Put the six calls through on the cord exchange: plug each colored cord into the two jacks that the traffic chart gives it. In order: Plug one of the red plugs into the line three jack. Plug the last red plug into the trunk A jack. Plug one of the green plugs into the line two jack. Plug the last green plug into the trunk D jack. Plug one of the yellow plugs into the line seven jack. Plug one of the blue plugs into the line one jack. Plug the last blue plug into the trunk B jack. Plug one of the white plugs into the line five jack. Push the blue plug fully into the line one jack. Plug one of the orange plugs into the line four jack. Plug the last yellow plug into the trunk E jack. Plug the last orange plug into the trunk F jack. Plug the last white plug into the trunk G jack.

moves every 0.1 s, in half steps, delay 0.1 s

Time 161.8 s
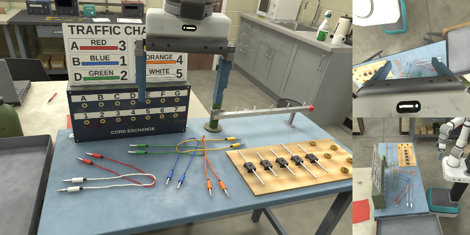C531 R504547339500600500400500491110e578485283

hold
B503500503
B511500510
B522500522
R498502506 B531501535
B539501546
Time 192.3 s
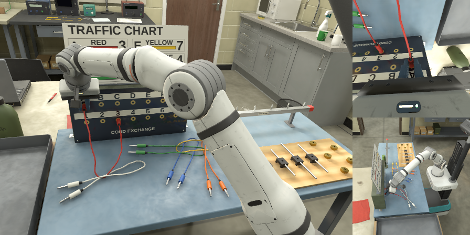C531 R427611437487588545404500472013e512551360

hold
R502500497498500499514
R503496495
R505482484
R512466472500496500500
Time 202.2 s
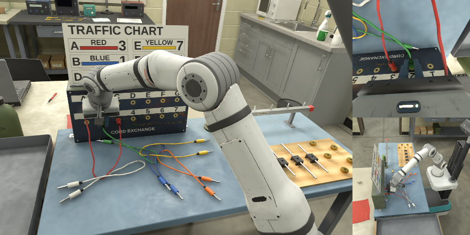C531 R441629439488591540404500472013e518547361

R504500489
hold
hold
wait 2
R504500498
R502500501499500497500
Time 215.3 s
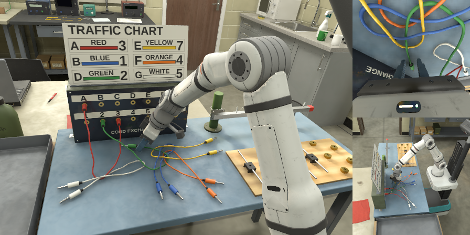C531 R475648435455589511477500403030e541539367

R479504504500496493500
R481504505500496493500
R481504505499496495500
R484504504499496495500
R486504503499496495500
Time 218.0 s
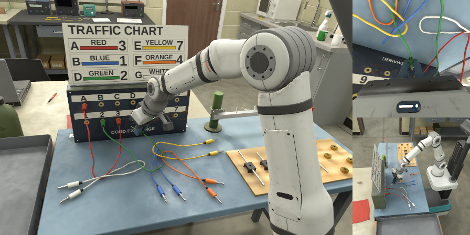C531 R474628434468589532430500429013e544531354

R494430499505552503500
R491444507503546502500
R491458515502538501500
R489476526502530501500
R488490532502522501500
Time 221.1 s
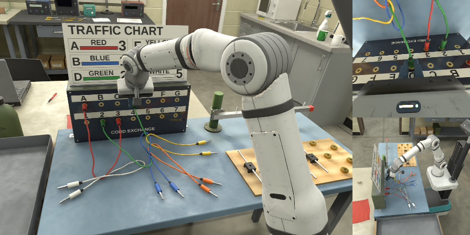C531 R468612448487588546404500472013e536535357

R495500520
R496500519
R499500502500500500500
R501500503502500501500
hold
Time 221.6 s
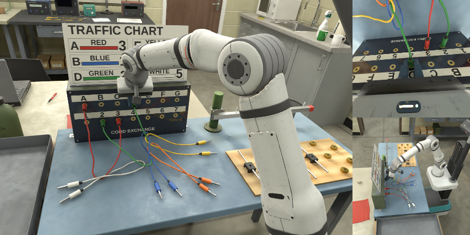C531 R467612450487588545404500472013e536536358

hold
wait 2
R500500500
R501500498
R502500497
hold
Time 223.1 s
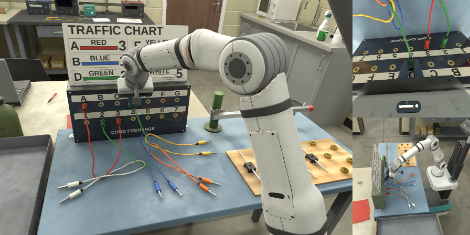C531 R467612450486588546404500472013e536535357

hold
R501492494
R506476482500502500500
R517464471500508500500
R542460460500520500500
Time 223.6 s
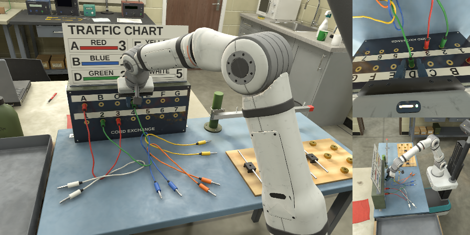C531 R468610448487588546404500473027e537534356

R565468457498536499500
R579482461498548499500
R585498471498554499500
R587508482498558499500
R585514490498560499500
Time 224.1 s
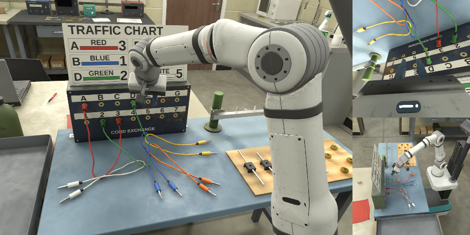C531 R485604438503588548400500506027e546528346

R582522500498558499500
R578528509499558502500
R575532519499558502500
R572538524498558499500
R569542529498558499500
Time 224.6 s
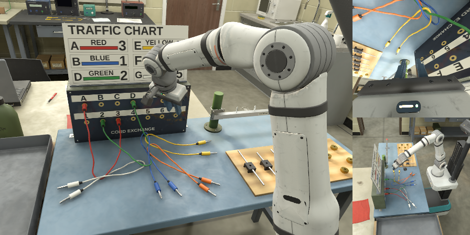C531 R506610439526589538418499557027e547528348

R566542530500556500500
R561540527500550500500
R553538524500544500500
R546538520500540500500
R537538515500534500500
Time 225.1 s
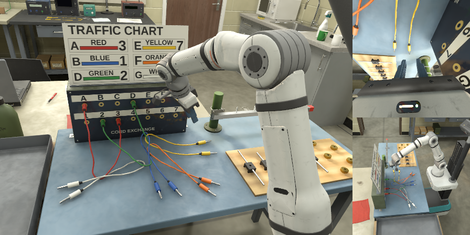C531 R523621446540589521455500589027e545534361

R530538508500526500500
R523532504500520500500
R513524501500512500500
R507516500500506500500
R503508499
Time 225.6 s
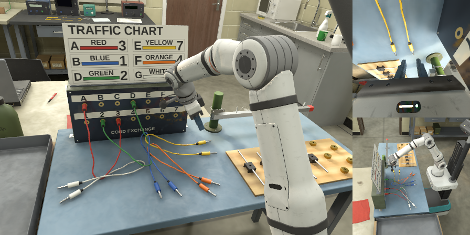C531 R531630449544589511476500597027e545538369

hold
hold
R503516502500502500504
R510534503
R513550505
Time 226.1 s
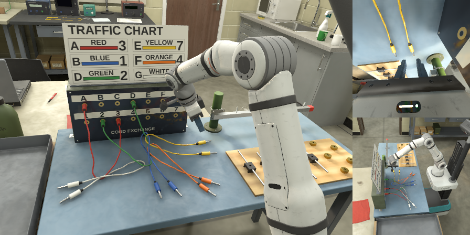C531 R531632449544589510478500598027e544539370

R511554504
R510552503
R506544501500502500500
R504532500
R502524501
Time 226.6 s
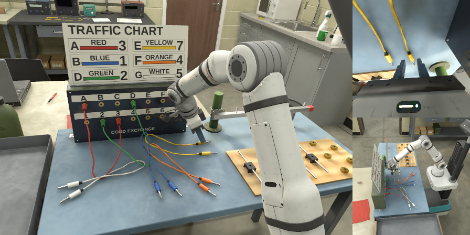C531 R534646450544589509479500598031e543543375

R500516500
R500508500
R500502500
R500500500500500500469
hold
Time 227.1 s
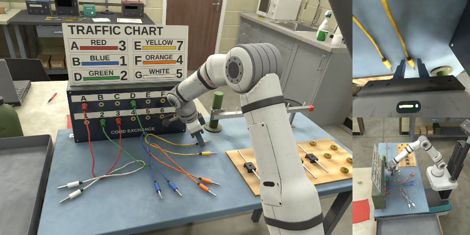C531 R534649450544589509479500598031e542544377

hold
R501500498
hold
hold
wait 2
R501480494500496500500
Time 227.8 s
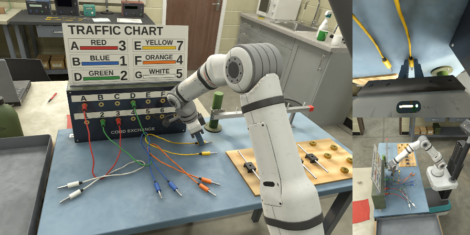C531 R534650450544589509479500598013e542544377

R504458486500490500500
R501440479502478501500
R492434482500466500500
R485442486500454500500
R477456491500446500500
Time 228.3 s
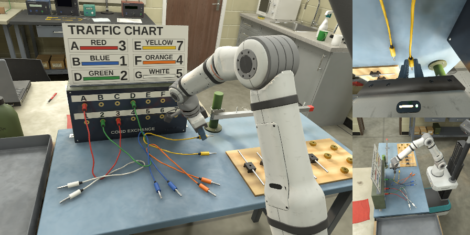C531 R534638447542589517464499593013e546537367

R473468495500444500500
R470474499500442500500
R470478499500442500500
R470480499500444500500
R469482500500444500500
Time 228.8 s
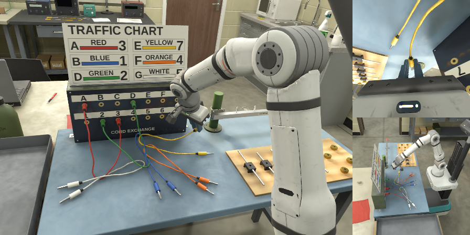C531 R527630445528589536422500563013e550530355

R469482500499442502500
R469484498499442502500
R469484498500444500500
R469488500500448500500
R472492504500452500500
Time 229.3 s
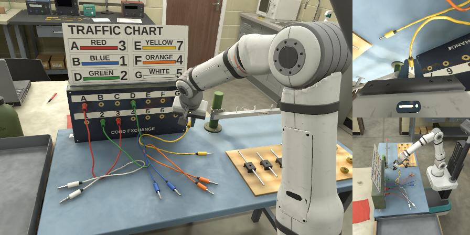C531 R518625445506589545401500514013e555527348

R476498509500458500500
R478504513500464500500
R482514519499472502500
R484522523499480502500
R489520522500488500500
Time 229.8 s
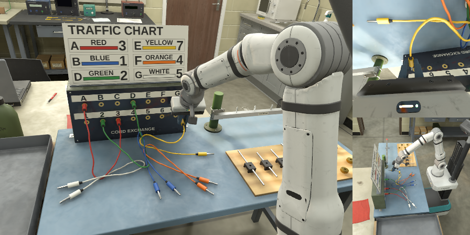C531 R512625448489589544402499478013e555527350

R495514513500494500500
R499506506
hold
hold
hold
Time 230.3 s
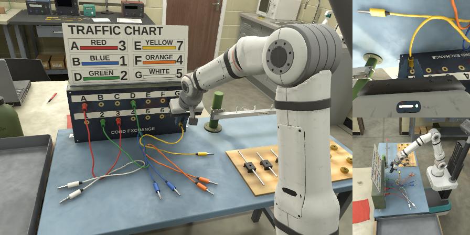C531 R510629452487589543404499472013e554529354

R499500502501500498500
R498500503
R497500505501498498500
R498500508
R498500508
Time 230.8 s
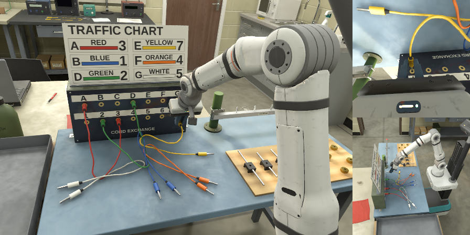C531 R510629452487589544404501471013e553529355

R498500508
R498500508
R499500509
R498498511
R496498511
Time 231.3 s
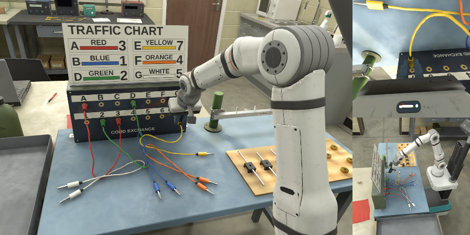C531 R509629455487589544404500471013e553530357

R496502511
R497502510
R497502510
R497502512
R496502514
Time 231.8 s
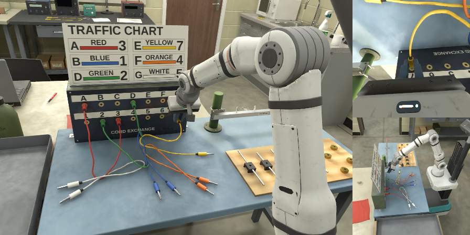C531 R509629457487589544404501471013e552531359

R497502512
R496502511
R495502516
R494502518
R493502519
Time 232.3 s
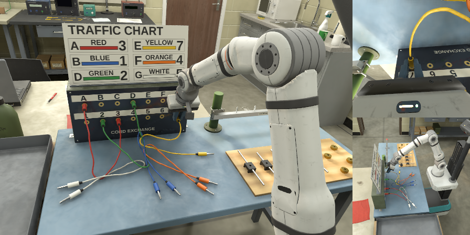C531 R508629460488589543404501471013e551532361

R494502518
R494502518
R494502518
R499502502500500500500
hold
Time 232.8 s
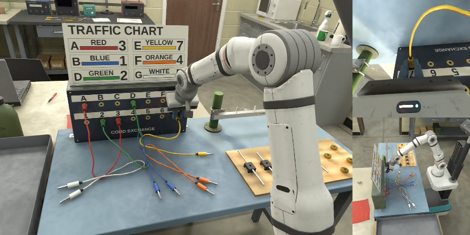C531 R507629461488590543404501471013e550533363

hold
hold
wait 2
R499502502502500501500
R500502500
R499502497
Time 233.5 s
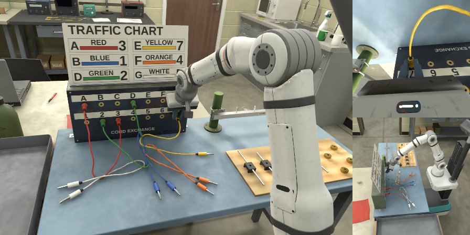C531 R507629461488589543404501471013e550533362

hold
hold
R500500500
hold
hold
hold
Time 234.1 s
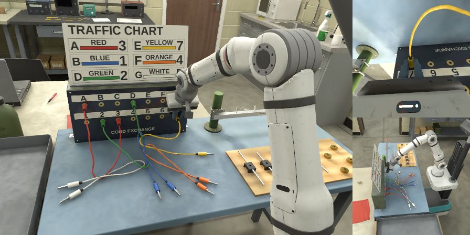C531 R507629461487589544404501471013e551533362

R499500497500500500515
R501498494499500502514
R503482483499498502500
R506462471500494500500
R501452454500476500500
R495452446500458500500
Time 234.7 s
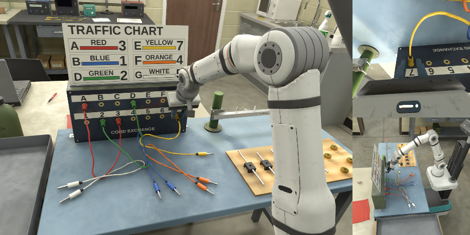C531 R508625458486589543405500470027e552531358

R488460449500448500500
R484470453500442500500
R482480457500438500500
R484484456500438500500
R484490456500438500500
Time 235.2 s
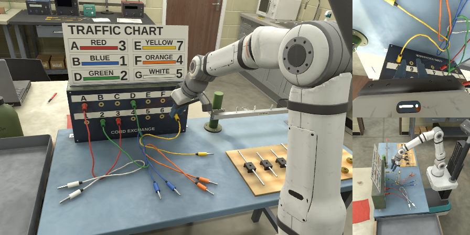C531 R505616445468589533429500429027e558526348

R484496456498438499500
R484502456498438499500
R485504454499438502500
R485506454499438502500
R486510452500438500500
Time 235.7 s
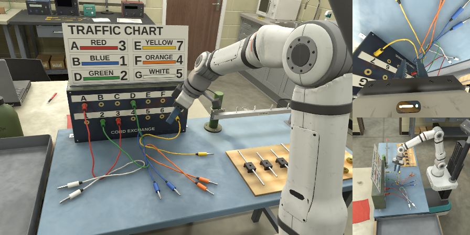C531 R501615432455589510479500402027e559526348

R488512453500438500500
R490514454500438500500
R490516454498440499500
R490516454497440501500
R492516455499438502500
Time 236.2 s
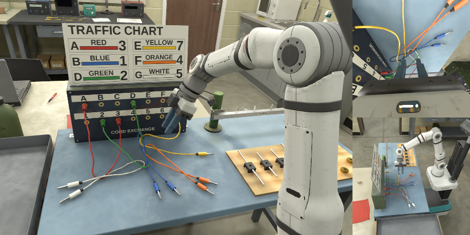C531 R498618420458589484536500407027e557528352

R493518454500438500500
R492518455500440500500
R493518456500440500500
R495520457498440499500
R495520457498438499500
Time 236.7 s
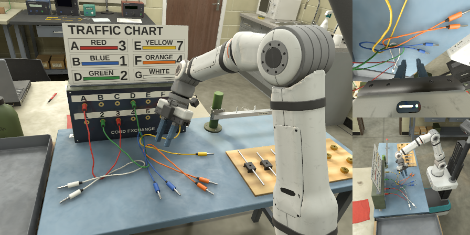C531 R495623408473589463581500441027e551530356

R494520459500438500500
R494520459499440502500
R495522462498444499500
R496524467498448499500
R496524472500452500500
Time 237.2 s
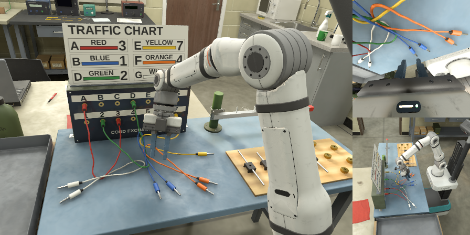C531 R494629397497589454600500493027e544533358

R498526476500458500500
R498526480500468500500
R499524486500476500500
R499518490500482500500
R500514493500488500500
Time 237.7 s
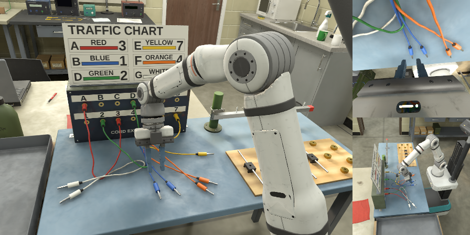C531 R493635391514589456596500529027e538535358

hold
hold
hold
hold
R502518497499498502500
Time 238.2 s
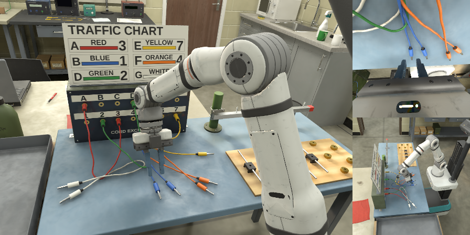C531 R493637390516589456594500534027e537535358

R504534493
R504542493
R501540494502498501500
R500534496
R501526498500500500500
